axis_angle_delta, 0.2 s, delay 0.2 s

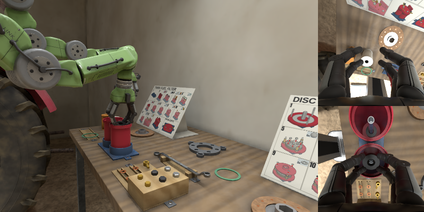R 414 -29 933, -1 21 -98, 100 0 -1, 26, tips 19 -20 146, 18 22 146, -18 20 146, -18 -20 146. L 593 287 1000, 0 0 -100, 26 -97 0, 39, tips 19 27 147, 18 -27 146, -18 -27 147, -18 27 147. Base. Camera 126 -743 1109, 55 83 -14, 84 -55 2

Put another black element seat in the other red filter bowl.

right position: 0.0 0.0 -0.1; rotation: 0.92 0.38 0.07 0.1; gripper: 3.3; thumb: 0.0 -0.4 0.0; index: 0.0 0.5 0.0; middle: 0.0 0.5 0.0; ring: 0.0 -0.5 0.0
left position: 0.0 0.0 0.0; gripper: 3.9; index: 0.0 0.0 0.0; middle: 0.0 0.0 0.0; ring: 0.0 0.0 0.0
base: 0.0 0.0 0.0
